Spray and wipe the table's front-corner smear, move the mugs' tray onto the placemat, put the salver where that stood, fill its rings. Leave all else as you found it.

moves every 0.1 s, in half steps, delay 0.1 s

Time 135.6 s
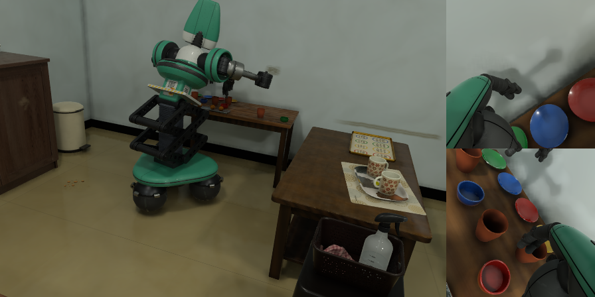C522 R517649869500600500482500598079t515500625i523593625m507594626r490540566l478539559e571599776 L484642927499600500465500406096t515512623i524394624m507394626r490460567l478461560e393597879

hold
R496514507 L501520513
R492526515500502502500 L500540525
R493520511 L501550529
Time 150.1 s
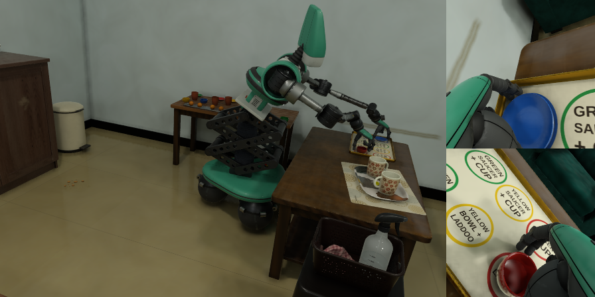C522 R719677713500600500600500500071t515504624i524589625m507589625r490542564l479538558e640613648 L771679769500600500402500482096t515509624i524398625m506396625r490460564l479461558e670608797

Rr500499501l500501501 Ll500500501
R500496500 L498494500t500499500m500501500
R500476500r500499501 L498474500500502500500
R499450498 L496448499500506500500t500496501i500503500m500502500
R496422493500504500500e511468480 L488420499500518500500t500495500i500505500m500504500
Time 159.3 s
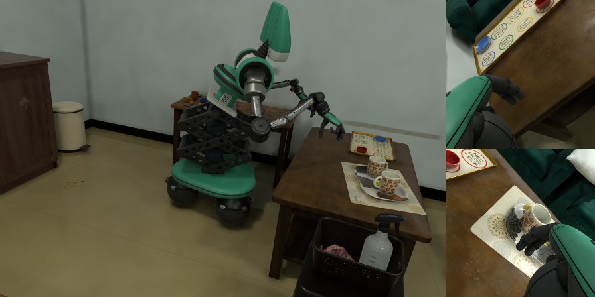C522 R645641655500600500600500490071t515503624i524589625m507589625r490541566l478539559e554628621 L645654801500600500410500543079t515500624i524407626m506406626r490460566l478461559e553628839

B459494535
B471496526
B483498515
R504504501500500500500
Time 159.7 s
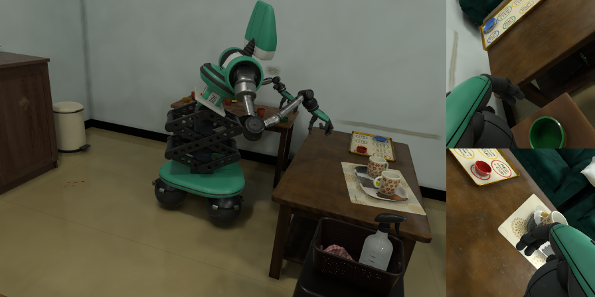C522 R636641666500600500600500500071t515503624i524589625m507589625r490541566l478539559e547628624 L621654812501600500406501534079t515500624i524407626m506406626r490460566l478461559e522628840

hold
hold
R500498500
hold
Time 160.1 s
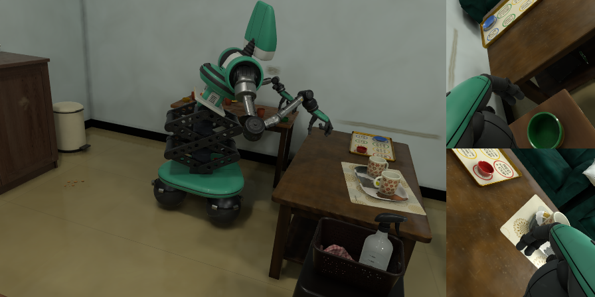C522 R636642667500600500600500500071t515503624i524589625m507589625r490541566l478539559e546628624 L621655812500600500406500534079t515500624i524407626m506406626r490460566l478461559e520628840

hold
hold
L495520495
L492540490t500495500i500502500m500502499r500500499l500500499
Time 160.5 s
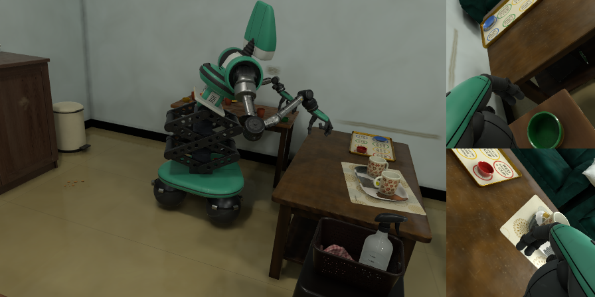C522 R636642667500600500600500500071t515503624i524589625m507589625r490541566l478539559e546628624 L621655812500600500406500534079t515500624i524407626m506406626r490460566l478461559e520628840

L494550492t500498500m500502500r500500501l501500500
L499548498t500495500i500505500m500505500
L500538500t500495500m500505500r500500501
L498526500i500505500m500505500
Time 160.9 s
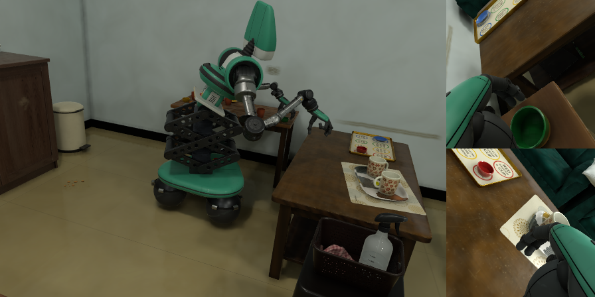C522 R636642667500600500600500500071t515503624i524589625m507589625r490541566l478539559e546628624 L620666811500600500406500534072t515496624i524410625m506409625r490460566l479461559e517630838

L498514500t500498500i500501500m500501500
Lt500494500i500504500m500503500r500500497l500499498
Lt500499500i500501500m500501500r500500499l499500500
Lt500495500i500503500m500504500r500500499l500500499
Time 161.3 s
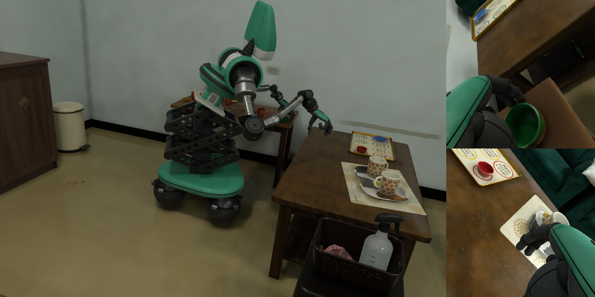C522 R636642667500600500600500500071t515503624i524589625m507589625r490541566l478539559e546628624 L619668811500600500406500534062t515491624i524414625m506413625r490460565l479461558e516631837

Li500504500m500504500r500500501l500500501
Lt500492500i500509500m500509500r500500501
Lt500490500i500512500m500512500
Lt500497500i500501500m500501500
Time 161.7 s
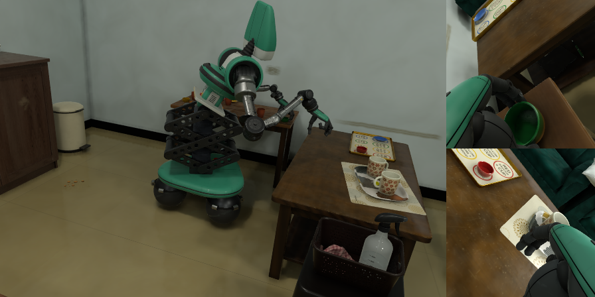C522 R636642667500600500600500500071t515503624i524589625m507589625r490541566l478539559e546628624 L619668811500600500406500534052t515487625i524420626m506419625r490460566l478461559e516631837

Lt500493499i499499499m500500499r500500497l500500498
Ll501500497
Lt500492499i499504500m500504499r500500497
Lm500506499r500500497l501499498
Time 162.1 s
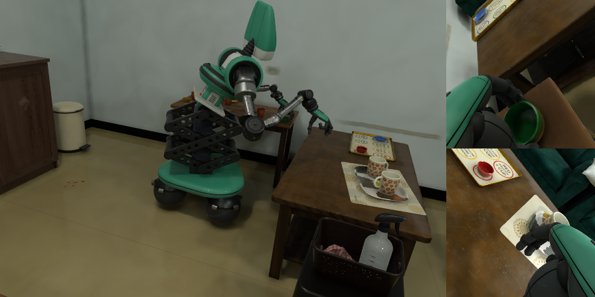C522 R636642667500600500600500500071t515503624i524589625m507589625r490541566l478539559e546628624 L619668811500600500406500534052t515485624i523419625m506418625r490460563l479461557e516631837

Lr500500497l500500498
Ll500500498
L502496500r500499497l500500498
L509478498502496500500
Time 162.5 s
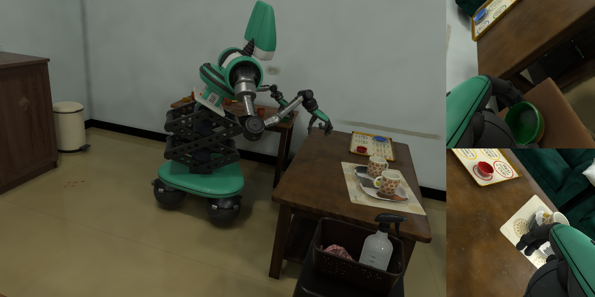C522 R636642667500600500600500500071t515503624i524589625m507589625r490541566l478539559e546628624 L619668811500600500406500534051t515486624i523420626m506419625r490460560l479460554e516631837

L522460493502492500500
L549458483500488500500r500499499l500499499
L572470472500484500500
L587484469500482500500
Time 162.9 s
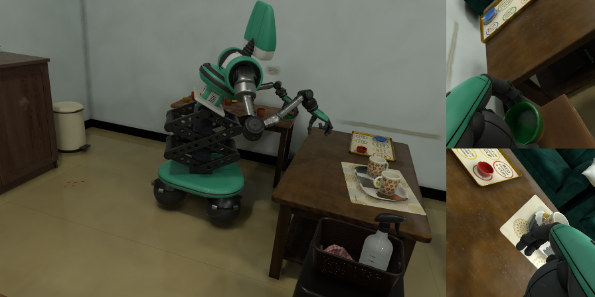C522 R636642667500600500600500500071t515503624i524589625m507589625r490541566l478539559e546628624 L625662809500600500404500529051t515486624i523420626m506419625r490459558l479460553e523632837

L592492468500482500500
L592496466500484498500
L592498466500484498500
L592500468500484498500
